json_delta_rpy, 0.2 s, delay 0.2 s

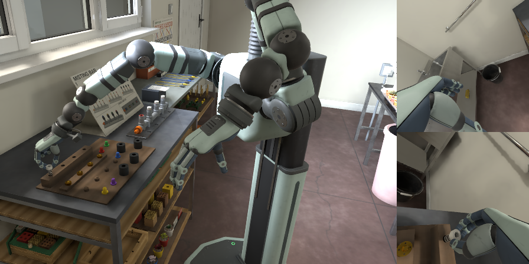R 679 -240 79, 2 -1 -100, 100 -1 2, 13, tips 13 26 104, 20 54 105, 5 49 105, -8 36 47. L 408 353 344, 0 0 -100, -100 0 0, 81, tips 13 10 103, 18 -89 104, 3 -89 105, -11 -90 102. Base. Camera 632 789 662, -40 -81 -43, -91 42 5

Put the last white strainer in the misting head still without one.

{"right": {"position": {"x": -33.3, "y": -24.2, "z": 16.7}, "rotation": {"roll": 0.4, "pitch": -0.3, "yaw": -3.1}, "grip": 0.01}, "left": {"position": {"x": -0.3, "y": 0.3, "z": 0.0}}}
